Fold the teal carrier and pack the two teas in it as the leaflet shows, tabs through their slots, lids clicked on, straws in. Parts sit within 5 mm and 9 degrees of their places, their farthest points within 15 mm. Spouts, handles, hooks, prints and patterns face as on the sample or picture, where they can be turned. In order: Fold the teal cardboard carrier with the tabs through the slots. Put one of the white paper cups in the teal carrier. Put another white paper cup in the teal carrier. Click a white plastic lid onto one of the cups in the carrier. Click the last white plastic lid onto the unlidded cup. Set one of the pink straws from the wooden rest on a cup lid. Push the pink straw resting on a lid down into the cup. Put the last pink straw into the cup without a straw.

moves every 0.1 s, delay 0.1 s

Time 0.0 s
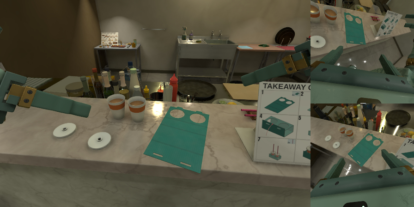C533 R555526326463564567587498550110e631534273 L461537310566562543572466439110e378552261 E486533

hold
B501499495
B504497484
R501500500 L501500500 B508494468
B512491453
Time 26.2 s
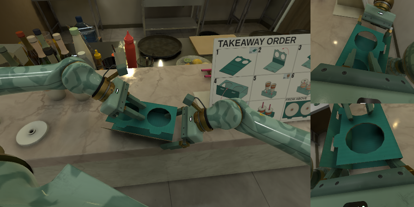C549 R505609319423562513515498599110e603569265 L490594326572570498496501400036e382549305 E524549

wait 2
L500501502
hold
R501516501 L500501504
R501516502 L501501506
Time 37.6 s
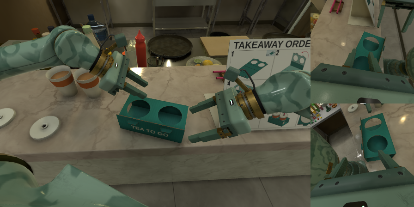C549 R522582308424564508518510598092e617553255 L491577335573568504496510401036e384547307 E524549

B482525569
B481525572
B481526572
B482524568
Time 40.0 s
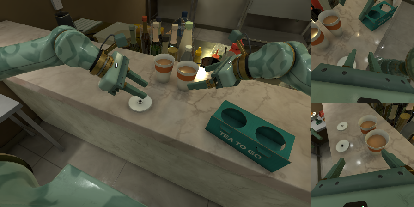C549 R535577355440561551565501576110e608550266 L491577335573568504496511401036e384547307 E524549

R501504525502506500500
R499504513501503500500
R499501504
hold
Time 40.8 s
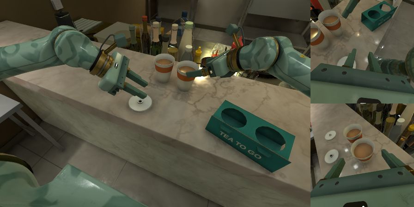C549 R537579368446560559574500567110e602550271 L491577335573568504496511401036e384547307 E524549

R482520517
R482519519
R484517517
R488514513
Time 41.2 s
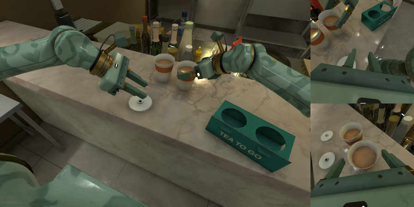C549 R529587375445560559574501568110e593554277 L491577335573568504496511401036e384547307 E524549

R490510511
R491508509
R495505505
R499502502
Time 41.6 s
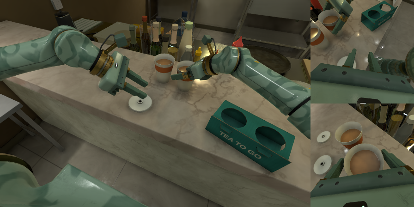C549 R525592380446560559574501568110e584556280 L491577335573568504496511401036e384547307 E524549

hold
hold
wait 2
R500499499
hold
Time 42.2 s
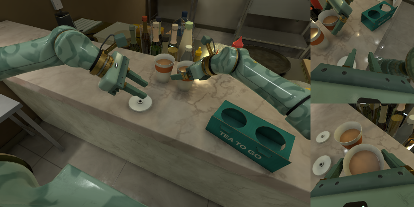C549 R525592380446560559574501567110e583556281 L491577335573568504496511401036e384547307 E524549

hold
R500499500
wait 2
R500499499501500500472
hold
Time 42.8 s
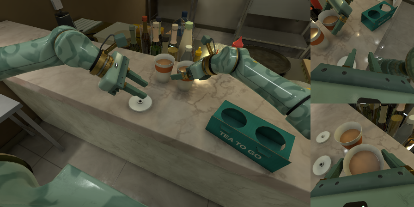C549 R525592380446559559574500567105e583556281 L491577335573568504496511401036e384547307 E524549

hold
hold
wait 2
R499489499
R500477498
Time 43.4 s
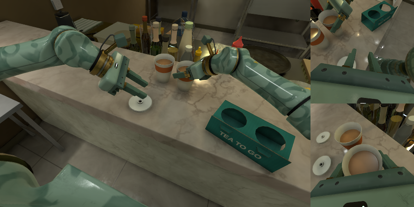C549 R525592380446559560574500567087e583556281 L491577335573568504496511401036e384547307 E524549

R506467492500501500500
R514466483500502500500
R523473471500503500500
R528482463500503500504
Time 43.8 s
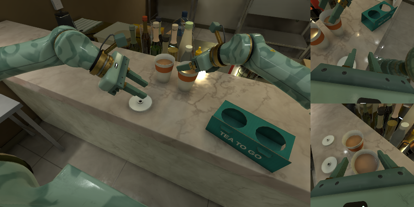C549 R529579376447559561575500566088e591550279 L491577335573568504496511401036e384547307 E524549

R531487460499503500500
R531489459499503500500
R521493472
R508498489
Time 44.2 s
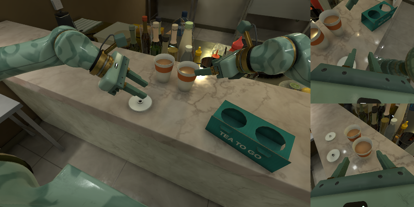C549 R542573359451559564579499562082e609547266 L491577335573568504496510401036e384547307 E524549

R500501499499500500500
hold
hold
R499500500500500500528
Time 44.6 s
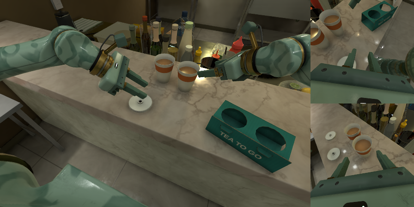C549 R543573358451560563579500562082e612547264 L491578335573568504496510401036e384547307 E524549

R494505508500501500500
R489511517500502500500
R487512518500502500500
R489510514500502500500
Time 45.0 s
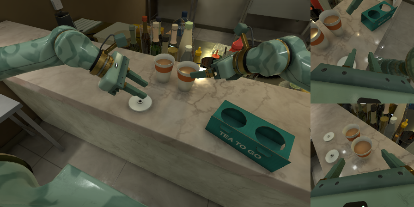C549 R539576363452560564580500560110e608548267 L491577335573568504496511401036e384547307 E524549

R494506507
R498502502
hold
hold
R494507507
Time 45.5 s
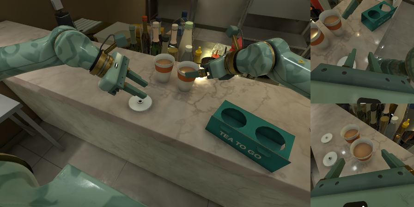C549 R537578366452560564581500559110e604549270 L491577335573568504496511401036e384547307 E524549

R489515515
R484520519
R484520521
R486518518
